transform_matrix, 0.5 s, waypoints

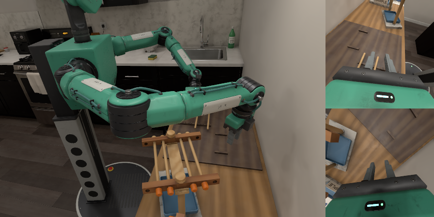R 662 -387 1020, -8 12 -99, 77 64 2, 30. L 580 -23 949, -11 -84 -53, -99 13 0, 30. Base. Camera 427 -956 1504, -3 86 -51, 100 -2 -8
right matrix: -0.635 0.769 -0.076 0.662 0.759 0.639 0.124 -0.387 0.144 0.021 -0.989 1.020; gripper: 0.030
left matrix: -0.070 -0.991 -0.114 0.580 -0.524 0.134 -0.841 -0.023 0.849 0.001 -0.528 0.949; gripper: 0.030
base: 0.000 0.000 0.000

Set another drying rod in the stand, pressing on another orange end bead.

right matrix: -0.852 0.453 0.263 0.764 0.439 0.891 -0.115 -0.230 -0.286 0.017 -0.958 0.964
left matrix: -0.121 -0.970 -0.209 0.629 -0.515 0.241 -0.823 0.143 0.849 0.008 -0.529 0.896
